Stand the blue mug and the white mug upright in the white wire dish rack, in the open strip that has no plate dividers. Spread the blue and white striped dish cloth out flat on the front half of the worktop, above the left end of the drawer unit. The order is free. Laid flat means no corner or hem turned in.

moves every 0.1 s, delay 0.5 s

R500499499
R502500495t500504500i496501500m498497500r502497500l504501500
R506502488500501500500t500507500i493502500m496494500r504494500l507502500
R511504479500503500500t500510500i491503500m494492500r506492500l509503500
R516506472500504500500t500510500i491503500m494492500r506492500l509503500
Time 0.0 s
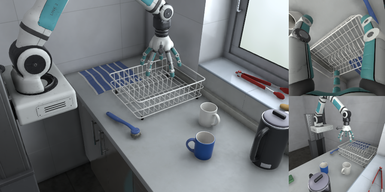C534 R519652537500600500448500585158t500410647i585472647m553573647r447573647l415472647e447533492

R521508466500505500500t500508500i490503500m494492500r506492500l510503500
R525510461500505500500t500506500i490503500m494492500r506492500l510503500
R526510458500505500500t500505500i490504500m494491500r506491500l510504500
R526510457500506499500t500506500i496501500m495493500r505493500l504501500
R527510457500506499500t500507500i496501500m498497500r502497500l504501500
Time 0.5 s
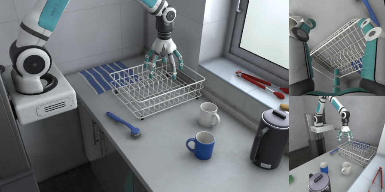C534 R523654531500600500450500587145t500419647i577475647m547565647r453565647l423475647e449534491

R526510457500505500500t500503500i499500500l501500500
R527510458500506500500t500506500i484506499m491487499r509487499l516506499
R526510458500506499500t500498500i499501500m499499500r501499500l501501500
R526510457500505499500t500501500i501500500l499500500
R526510457500505499500t500504500i497501500m498498500r502498500l503501500
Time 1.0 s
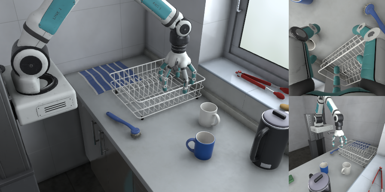C534 R536659510500600500459500591118t500430647i564479647m539553647r461553647l436479647e457537484

R526511458499506500500t500503500i502499500m501502500r499502500l498499500
R526511459499506500500
R523517463500505499500
R518527469500504499500
R511533480500503499500
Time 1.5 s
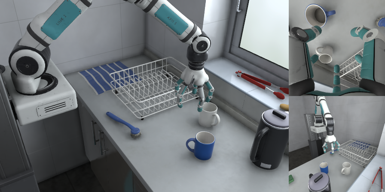C534 R551665487500600501469499595111t500434647i560481647m537550647r463550647l440481647e467544476

R504534492
R500528499
R499520500
R499511500
hold
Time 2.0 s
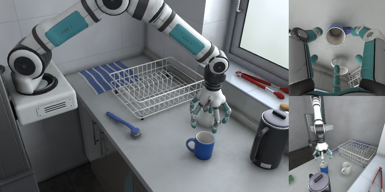C534 R563677467500600501478499597111t500436647i561480647m537551647r463551647l439480647e478556467

hold
R498499500
hold
hold
R498498500
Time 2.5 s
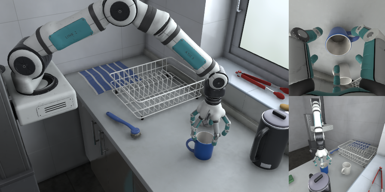C534 R564688466500600501478499598111t500436647i561480647m537551647r463551647l439480647e483564466

R497498500
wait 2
R499500500
R500504499
R501509498
R500514498
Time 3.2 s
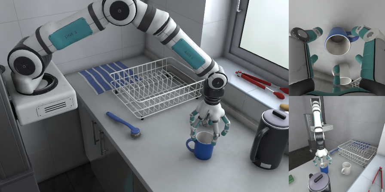C534 R564688466500600501478500598111t500436647i561480647m537551647r463551647l439480647e482563466

R500517499
R499516499
R499514500t500501500i499500500m500499500r500499500l501500500
R499510500t500505500i496501500m498496500r502496500l504501500
R499508500t500508500i493502500m496494500r504494500l507502500
R499505500t500510500i490503500m494492500r506492500l510503500
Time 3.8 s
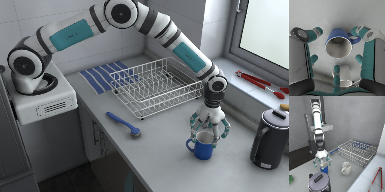C534 R564692466500600501478499598111t500436647i561480647m537551647r463551647l439480647e484566466

R499503500t500510500i489504500m493491500r507491500l511504500
R499502500t500510500i489504500m493491500r507491500l511504500
Rt500511500i489504500m493491500r507491500l511504500
R499500500t500511499i489504499m500500499r507490499l511504499
Rt500506499i494502499r500500499l506502499
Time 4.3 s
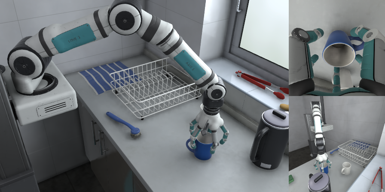C534 R564700466500600501478499598103t500441647i558481647m535548647r465548647l442481647e486571465

Rt500502499i498501499m498498499r502498499l502500499
Rt500509497i486504496m490487497r510488496l512504496
Rt500517494i475508491m483477492r517477491l524507491
Rt500523491i468510486m480472488r521471486l531510487
R498497499m481474488
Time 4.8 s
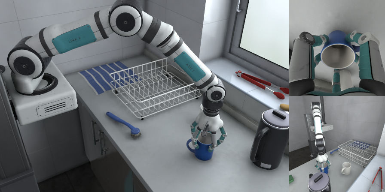C534 R564701466500600501478499598075t500457647i543486647m529539647r472537647l458486647e487572466

R498490500r521473487
R499481500t500522492i469510487l529511488
R500469500
R500458500
R499450500
R497447502
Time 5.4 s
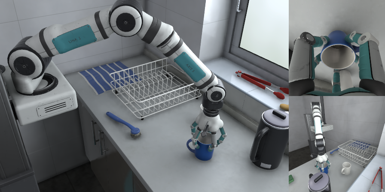C534 R564701466500600501478499598072t500459646i542486646m527538646r473535646l461487646e487572465

R493447508
R488452515
R480463526500498501500
R472476536500496501500
R468488541500496500500
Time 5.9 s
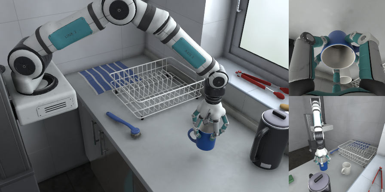C534 R564684466501600501478500598072t500459646i542486646m528538646r473536647l461487646e481561466

R467495542500497500500
R467498542500497501500
R467498542500497501500
R468498542500497500500
R467498542501497500500
